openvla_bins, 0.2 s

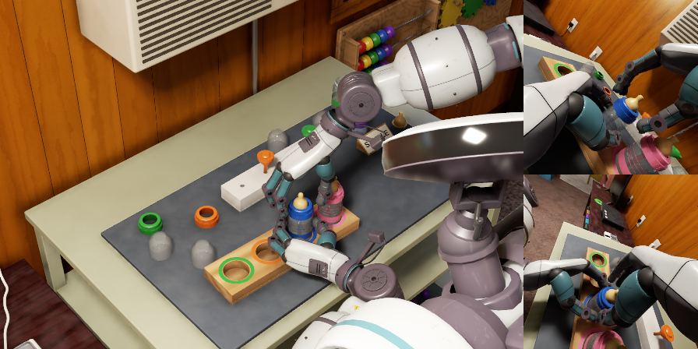R 82 57 1664, -1 76 65, -95 20 -25, 63, tips 22 16 153, 30 100 155, 6 100 154. L 80 105 1703, -11 -47 88, 99 -7 9, 44, tips 22 -25 153, 29 -89 154, 6 -90 154. Base. Camera 1269, 1 -76 -66

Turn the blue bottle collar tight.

129 128 128 129 96 101 136 128 128 128 128 128 128 128 128 128 128 128 128 128 128 128 64 128 128 128 128 128 128 128 128 128 128 128 128
